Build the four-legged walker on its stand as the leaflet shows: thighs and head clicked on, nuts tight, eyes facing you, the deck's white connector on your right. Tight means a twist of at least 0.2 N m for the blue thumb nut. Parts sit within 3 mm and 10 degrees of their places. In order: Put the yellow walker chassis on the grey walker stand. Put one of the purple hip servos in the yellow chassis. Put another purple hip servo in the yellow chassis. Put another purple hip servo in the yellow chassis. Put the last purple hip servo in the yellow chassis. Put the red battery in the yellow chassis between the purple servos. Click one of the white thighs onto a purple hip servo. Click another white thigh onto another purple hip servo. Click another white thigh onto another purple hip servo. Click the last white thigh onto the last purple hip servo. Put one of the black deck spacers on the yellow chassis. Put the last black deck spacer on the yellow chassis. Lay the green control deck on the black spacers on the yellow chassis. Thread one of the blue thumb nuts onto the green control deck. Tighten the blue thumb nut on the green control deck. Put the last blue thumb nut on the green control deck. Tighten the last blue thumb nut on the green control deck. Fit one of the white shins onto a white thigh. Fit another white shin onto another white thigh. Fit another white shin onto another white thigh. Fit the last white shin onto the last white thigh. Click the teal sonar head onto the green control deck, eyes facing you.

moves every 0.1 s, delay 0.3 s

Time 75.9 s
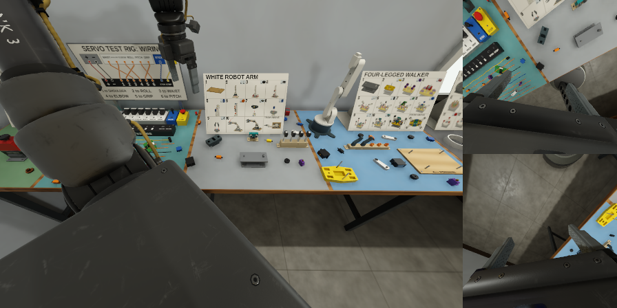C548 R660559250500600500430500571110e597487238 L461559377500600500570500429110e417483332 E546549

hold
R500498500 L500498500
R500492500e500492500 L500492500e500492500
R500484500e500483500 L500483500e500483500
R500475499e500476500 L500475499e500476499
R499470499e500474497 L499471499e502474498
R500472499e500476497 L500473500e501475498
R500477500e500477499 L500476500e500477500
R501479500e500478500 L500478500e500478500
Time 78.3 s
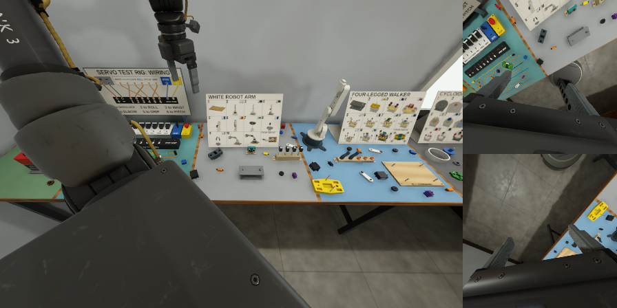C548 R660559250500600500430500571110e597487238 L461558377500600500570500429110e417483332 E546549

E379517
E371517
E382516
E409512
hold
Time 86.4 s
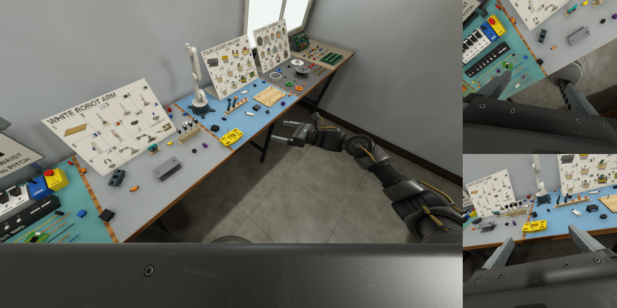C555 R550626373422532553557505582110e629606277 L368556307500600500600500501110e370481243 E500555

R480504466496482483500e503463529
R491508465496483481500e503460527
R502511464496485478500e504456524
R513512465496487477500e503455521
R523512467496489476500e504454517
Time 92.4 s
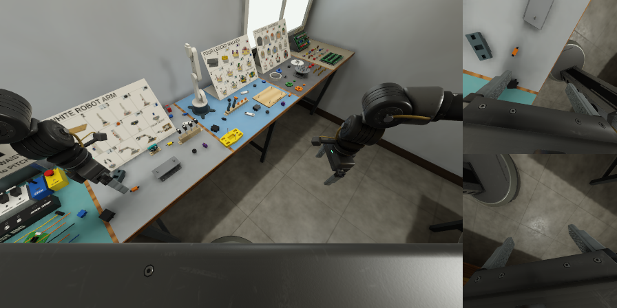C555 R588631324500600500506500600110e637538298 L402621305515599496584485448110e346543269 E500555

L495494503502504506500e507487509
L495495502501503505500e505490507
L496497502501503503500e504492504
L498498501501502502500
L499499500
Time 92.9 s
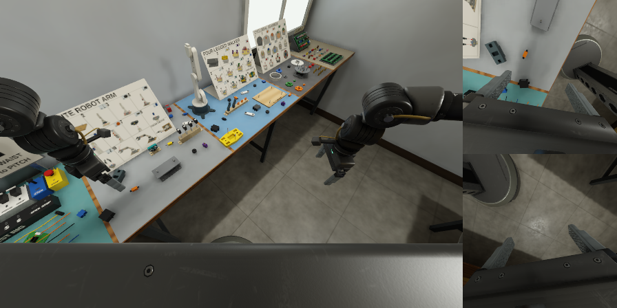C555 R588631324500600500506500600110e637538298 L399618308503600499579498439110e349534275 E500555

hold
hold
B503500505
B513500518
B528501536
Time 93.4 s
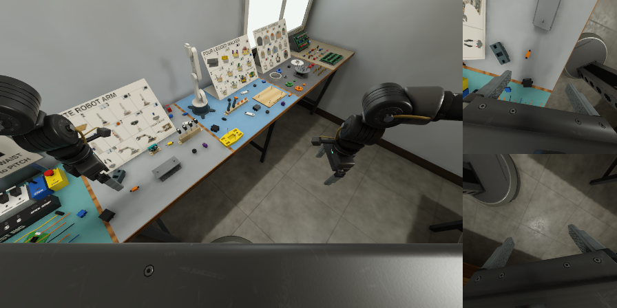C555 R588631324500600500506500600110e637538298 L398617308500600500578500437110e350532276 E500555

R498501504 L498502503 B540502552
L497503505499499500500 B547503561
R497501505 B548503562
B545502557
B536502546
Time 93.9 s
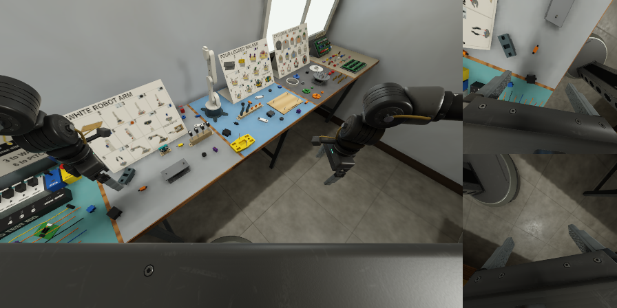C555 R588631325499600500506500600110e638538293 L398617308500600500578500437110e351532278 E500555

B523501531
R502499497 B510500515
R502499496 L502499498 B502500513
B499500528
L500499498 B499500547
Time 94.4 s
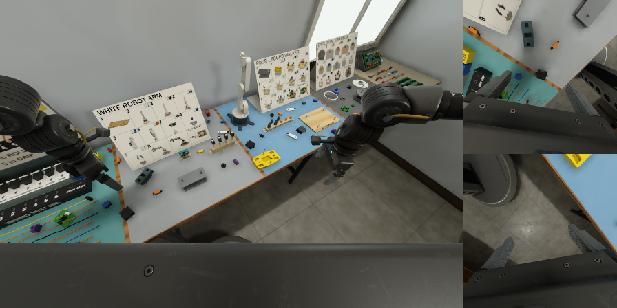C555 R588631324500600499506501600110e637538297 L398618307500600500579500438110e351532275 E500555

R497499502 B500500560
B500500568
B500500569
B500500565
B500500556
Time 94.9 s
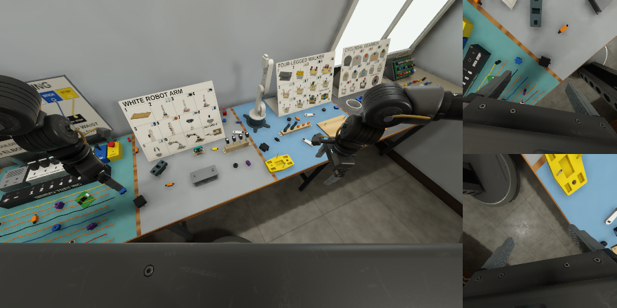C555 R588631325500600500506500600110e639538295 L398617308500600500579500438110e352532280 E500555

B500500543
B500500525
R501501500 L501500501
R502501499 L502500501
hold
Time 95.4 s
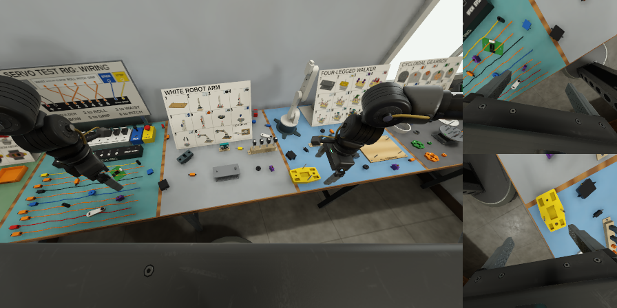C555 R588631325500600500506500600110e638538298 L398617308500600500579500438110e351532278 E500555

hold
hold
R499499500
hold
hold
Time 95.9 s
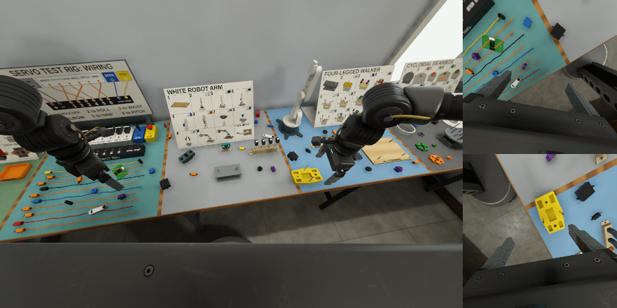C555 R588631324500600500506500600110e637538298 L398617308500600500579500438110e350532276 E500555

hold
R503502509500496500500
R504506519500493500486
R505520526500490500500
R504535526500488500500
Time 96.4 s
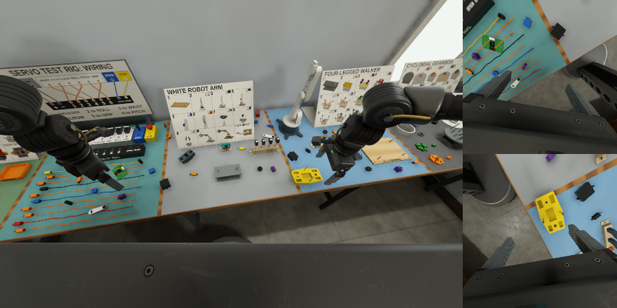C555 R588631325500600500506500600110e637538298 L398617308500600500579500438110e350532276 E500555

R502549517501490500500
R499554507501494500500
R498546500501497500500
R498533499e492518507
R499517500501499500500
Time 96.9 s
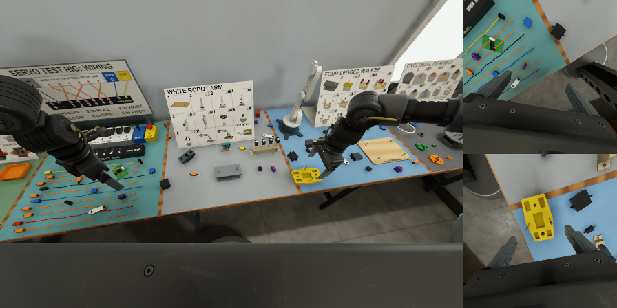C555 R590646335500600499489500599096e633545303 L398618308500600500579500438110e351532276 E500555

hold
hold
hold
hold
hold
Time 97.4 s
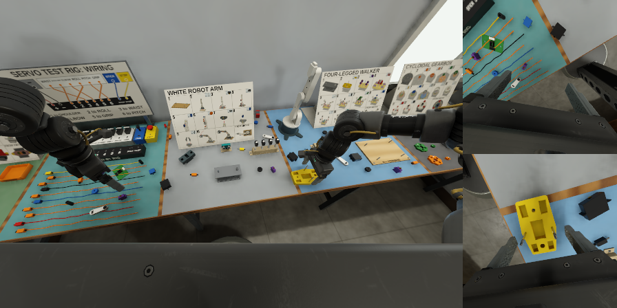C555 R589658335500600500487500599096e630554306 L398619308500600500579500438110e351532277 E500555

hold
R499509499
R499518498500501500500
R499524497
R500522499
R500514500
hold
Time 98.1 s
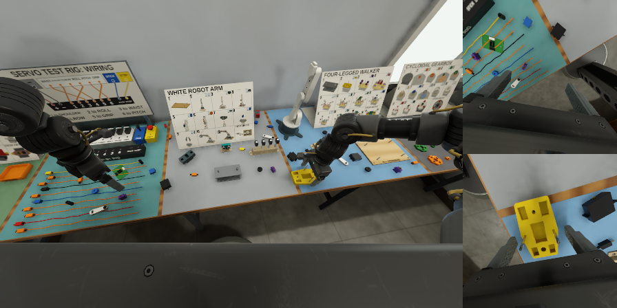C555 R589663334500600500488500599096e630556306 L398619308500600500579500438110e351532277 E500555

R499500500
R499500499500500500460
R500500499500500500460
R500500500500500500460
R500500500500500500460
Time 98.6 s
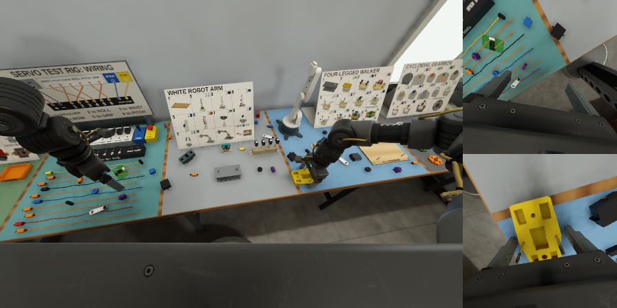C555 R589667334500600500488500599096e629560307 L398619308500600500579500438110e351532277 E500555

R500500500500500500490
R500500500500500500490
R500500500500500500490
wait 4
R500490500
R500479500
R498462500
R493451499
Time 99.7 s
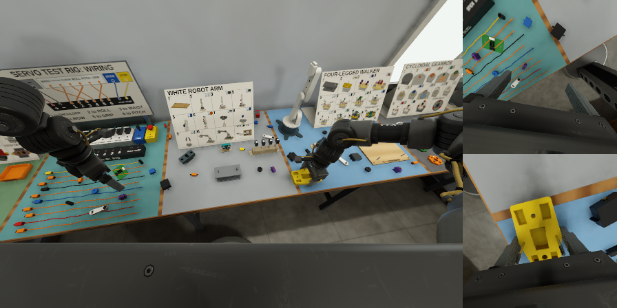C555 R589667334500600500488500599077e629560307 L398619308500600500579500438110e351532277 E500555

R479449497
R462456494e482473516
R446472492e467481528
R437486491499499499500
R433496490499498500500
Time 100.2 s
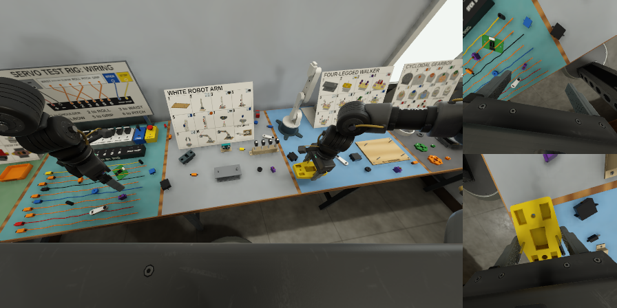C555 R584648334500600501488499599077e630550306 L398619308500600500579500438110e350532277 E500555

R432500490
R433500490
R433500490500499500500
R434499489e434502522
R432499489500498500500e432502518
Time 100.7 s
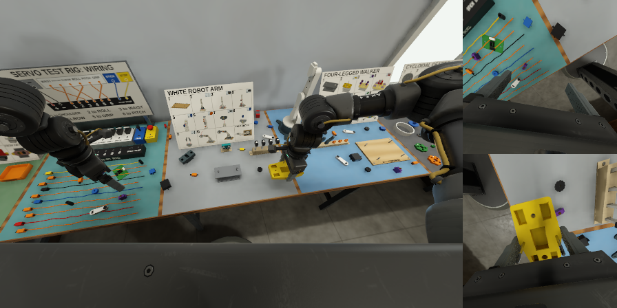C555 R553643329500600500486500599077e609546321 L398619308500600500579500438110e351532277 E500555

R434500490e435503513
R436503491501499501500e437506508
R448512492
R461521493
R479526496
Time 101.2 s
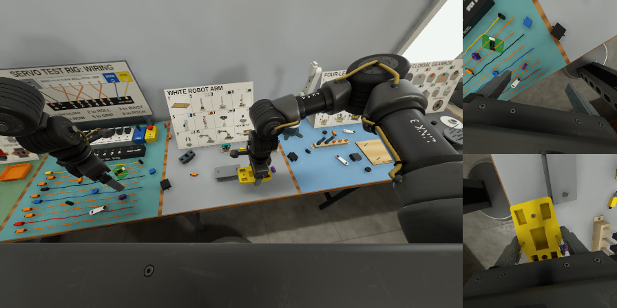C555 R520642324501600500484500599077e577548331 L399618308500600500579500438110e351532277 E500555

R491524499
R498515500
R500506500500499500500
hold
hold
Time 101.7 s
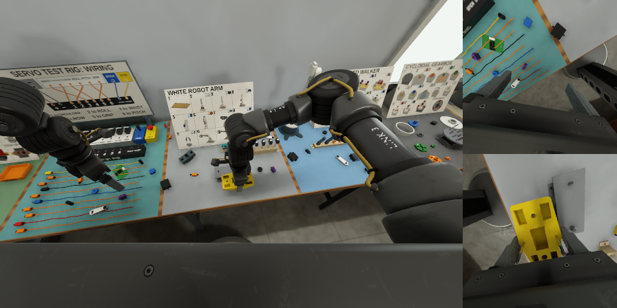C555 R506653321500600500484500599077e560556332 L398619308500600500579500438110e351532277 E500555

R501499500
hold
hold
hold
hold
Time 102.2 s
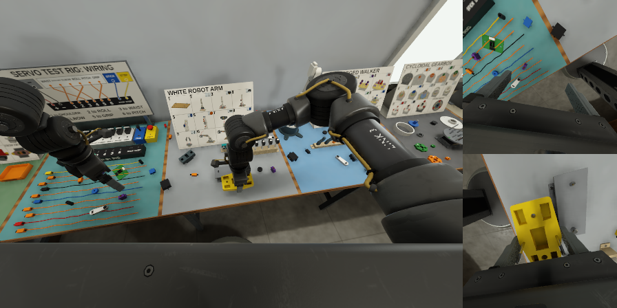C555 R506653322500600500483500599077e559558332 L398619308500600500579500438110e351532277 E500555

R495500507
R490500515
R485500524500501500500
R482500529
R481500530
R482500528
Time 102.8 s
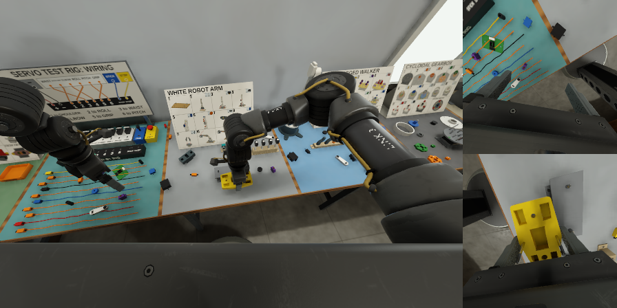C555 R504653324500600500483500599077e558557332 L398619308500600500579500438110e351532277 E500555

R488501519
R493503511
R498504504
R500505501
R501506500
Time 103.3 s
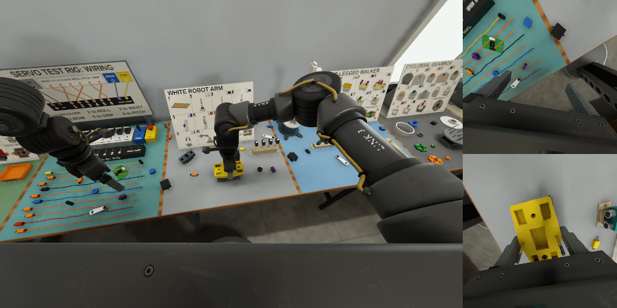C555 R496654337500600500484500599077e550557330 L398619308500600500579500438110e351532277 E500555

R500508500
R501509500
R500509500
hold
R501502500
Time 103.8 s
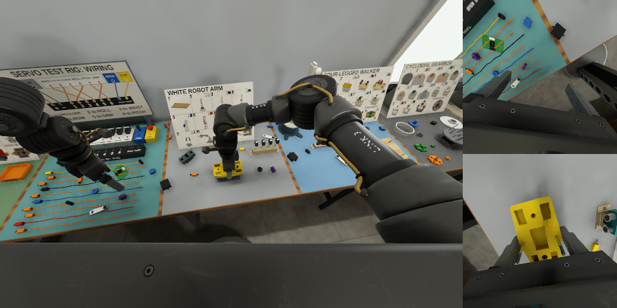C555 R496657338500600500484500599077e549559330 L398619308500600500579500438110e351532277 E500555

hold
hold
R501501500500500500512
R501499500
R500492500
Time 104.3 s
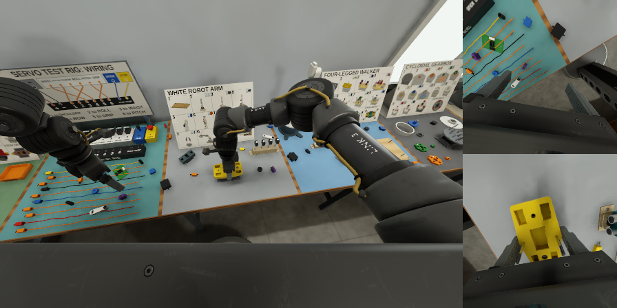C555 R496659338500600500484500599077e548561330 L398619308500600500579500438110e351532277 E500555

R500481500
R500469500
R500462500
R500466500
R500474500
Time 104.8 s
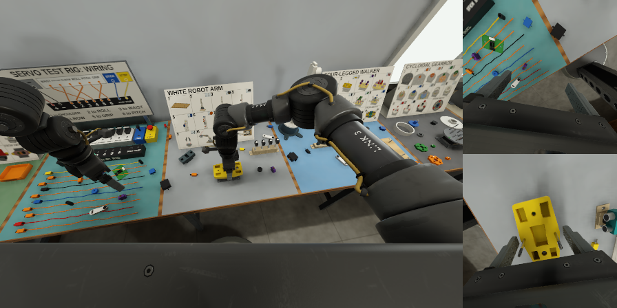C555 R496654338500600500484500599089e549558330 L398619308500600500579500438110e351532277 E500555

R500486499
hold
hold
hold
R509500501500506500460e507494501
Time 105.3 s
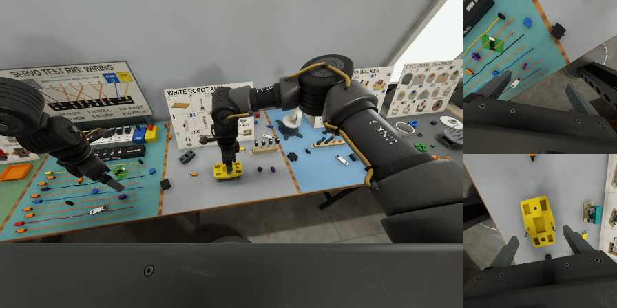C555 R496641338500600500484500599089e551549331 L398619308500600500579500438110e351532277 E500555

R520501502500514500460e516490502
R536501504500524500460e532493503
R549501504500533500460
R559503505500540501460
R564503506500543501471
R565502506500544500500
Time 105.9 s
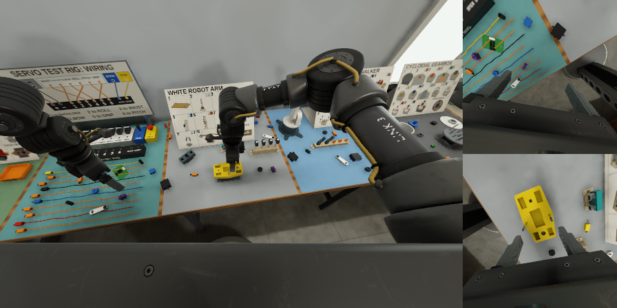C555 R503642339500600500501500600065e557546332 L399619308500600500579500438110e351532277 E500555

R564503505499544500500
R561508505499542500500
R555515505500537500500
R541524504500527499500
R526530502500518499500
